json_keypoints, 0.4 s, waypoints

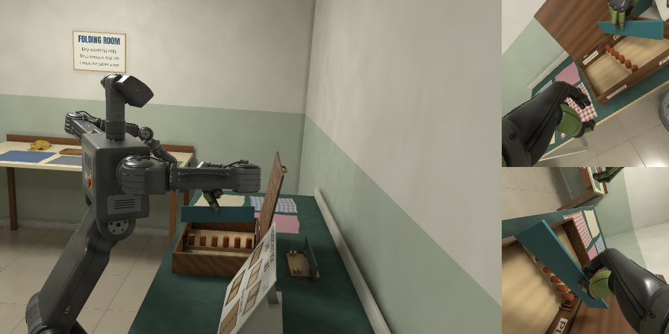R 422 39 208, 44 -9 -89, 27 96 4, 0, tips 15 38 124, 24 52 126, 6 53 125, -10 43 56, -22 41 51. L 334 378 249, -1 -1 -100, -85 52 0, 30, tips 15 -25 125, 23 -69 126, 6 -70 126, -10 -41 66, -21 -39 60. Base. Camera -302 -1457 777, 49 84 -23, 87 -49 6
{"right": {"points": [368.9, 49.4, 315.4, 418.9, 29.3, 207.7, 424.3, 48.5, 208.5], "thumb": [14.9, 38.5, 123.7], "index": [24.3, 52.1, 125.9], "middle": [5.7, 53.3, 125.2], "ring": [-9.8, 43.2, 56.1], "little": [-21.6, 41.4, 51.3]}, "left": {"points": [334.8, 378.7, 369.0, 312.4, 390.6, 249.1, 354.9, 364.7, 248.9], "thumb": [15.0, -24.6, 124.6], "index": [23.2, -69.0, 125.9], "middle": [6.4, -69.7, 125.6], "ring": [-9.7, -40.6, 65.7], "little": [-21.4, -38.8, 59.7]}, "base": [0.0, 0.0, 0.000]}

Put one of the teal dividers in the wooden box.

{"right": {"points": [400.0, 122.0, 267.2, 453.7, 96.2, 162.6, 464.0, 113.0, 165.6], "thumb": [20.2, 78.5, 100.7], "index": [17.2, 28.7, 114.2], "middle": [4.7, 34.6, 113.6], "ring": [-10.1, 42.7, 55.6], "little": [-21.2, 41.4, 51.3]}, "left": {"points": [334.5, 378.6, 369.1, 311.9, 390.8, 249.2, 354.8, 364.6, 249.0], "thumb": [14.9, -24.3, 124.8], "index": [23.3, -69.7, 125.4], "ring": [-9.7, -40.6, 65.4], "little": [-21.1, -39.3, 59.3]}}
